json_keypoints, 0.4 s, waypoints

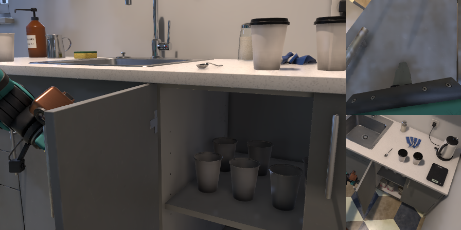R 675 -44 714, 24 -75 -62, 68 58 -44, 0. Camera 213 -485 972, 85 47 -21, 48 -88 -1
{"arm": {"points": [646.9, 46.3, 787.9, 668.4, -49.7, 718.4, 682.1, -38.1, 709.5]}}

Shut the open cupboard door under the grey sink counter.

{"arm": {"points": [647.2, 35.2, 787.0, 669.7, -61.6, 719.0, 683.8, -50.2, 710.3]}}
